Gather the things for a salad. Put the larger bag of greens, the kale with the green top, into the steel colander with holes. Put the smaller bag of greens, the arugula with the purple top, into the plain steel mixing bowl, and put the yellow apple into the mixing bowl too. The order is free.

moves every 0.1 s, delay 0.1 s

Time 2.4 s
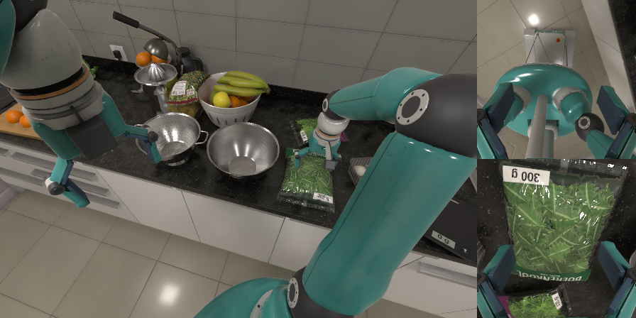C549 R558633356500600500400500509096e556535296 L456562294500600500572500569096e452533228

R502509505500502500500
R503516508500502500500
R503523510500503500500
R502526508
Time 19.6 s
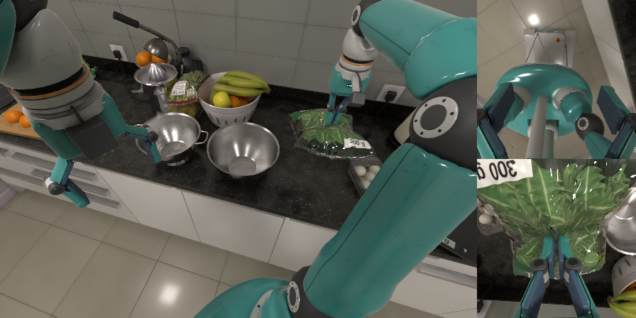C549 R559588360500600500401500514003e555532288 L456562294500600500572500569096e452533228

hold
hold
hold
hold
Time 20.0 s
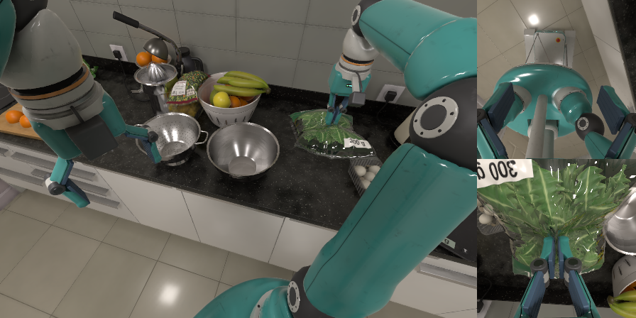C549 R559588360500600500401500514003e555532288 L456562294500600500572500569096e452533228

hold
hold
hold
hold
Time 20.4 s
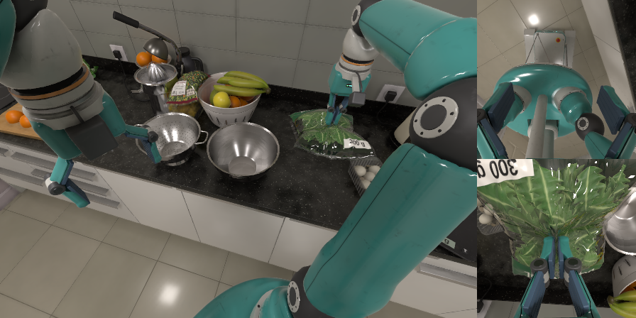C549 R559588360500600500401500514003e555532288 L456562294500600500572500569096e452533228

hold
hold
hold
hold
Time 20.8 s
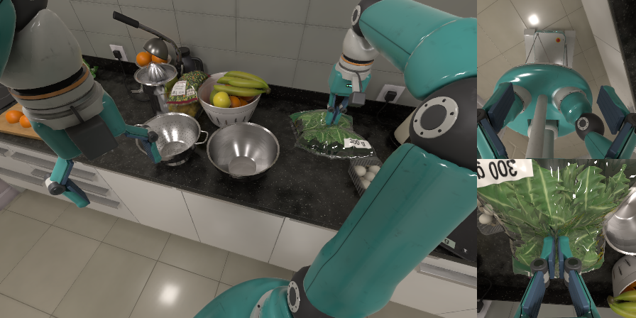C549 R559588360500600500401500514003e555532288 L456562294500600500572500569096e452533228

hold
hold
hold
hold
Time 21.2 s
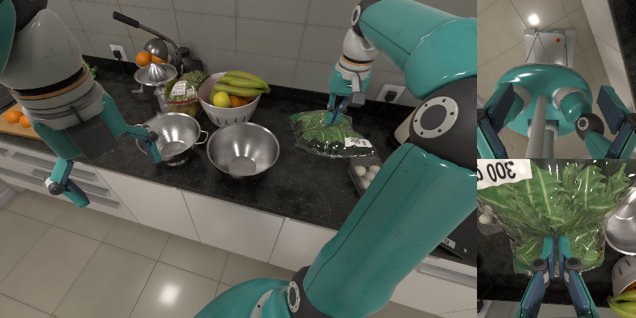C549 R559588360500600500401500514003e555532288 L456562294500600500572500569096e452533228

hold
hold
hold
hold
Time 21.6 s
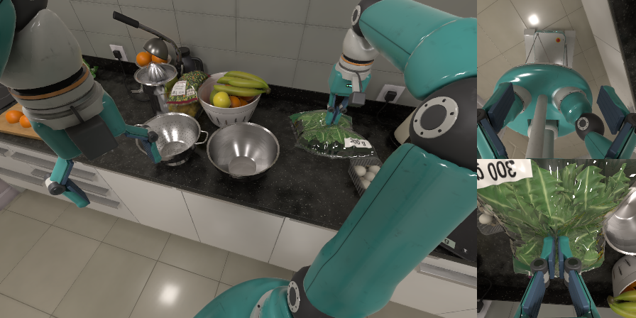C549 R559588360500600500401500514003e555532288 L456562294500600500572500569096e452533228

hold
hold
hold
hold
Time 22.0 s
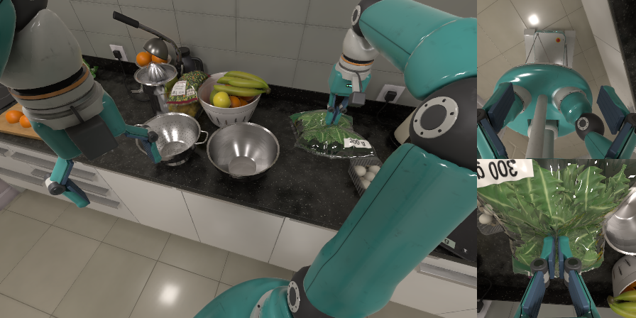C549 R559588360500600500401500514003e555532288 L456562294500600500572500569096e452533228

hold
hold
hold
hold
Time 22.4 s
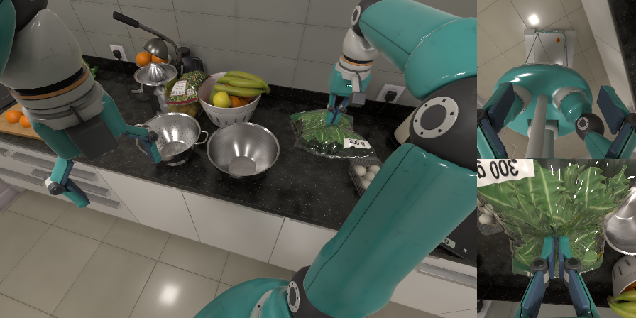C549 R559588360500600500401500514003e555532288 L456562294500600500572500569096e452533228

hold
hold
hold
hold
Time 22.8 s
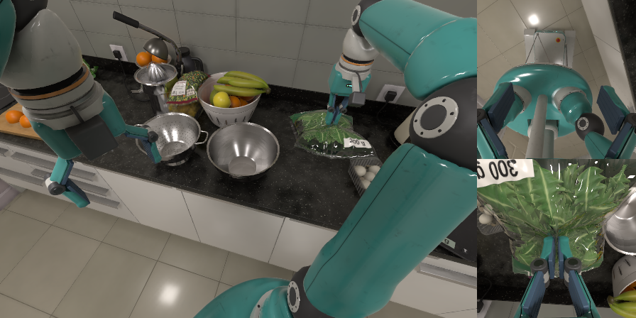C549 R559588360500600500401500514003e555532288 L456562294500600500572500569096e452533228

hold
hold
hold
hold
